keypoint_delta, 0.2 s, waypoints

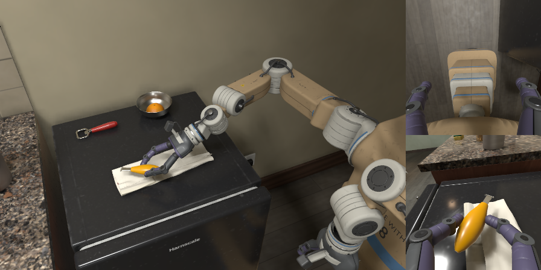R -157 719 681, -81 45 -37, -35 13 93, 32, tips 0 -23 145, 0 25 146. L 252 703 347, 0 100 0, -40 0 92, 126, tips 0 75 146, 0 -74 147. Camera 775, 0 66 75, 100 0 0

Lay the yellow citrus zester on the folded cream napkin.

R508500524507500496510496466t500512496i500481494 L500500500500500500500500500
